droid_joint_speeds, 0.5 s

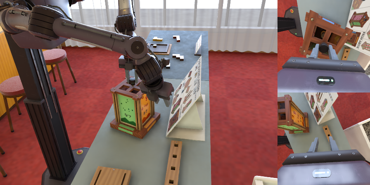R joints 101 33 -128 55 -44 44 -126, 669 -252 1134, 13 44 -89, 96 -28 0, 36. L joints 95 8 -111 85 -70 6 78, 471 -5 1071, 0 0 -100, 100 0 0, 32. Torso joints 933. Base. Camera 828 -1044 1694, -25 80 -54, 96 27 -6

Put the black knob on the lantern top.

[0.00, 0.00, 0.00, 0.00, 0.00, 0.00, 0.00, 0.67, -0.02, 0.00, -0.01, 0.00, 0.01, -0.02, 0.00, 1.00, 0.000, 0.000, 0.000, 0.000]
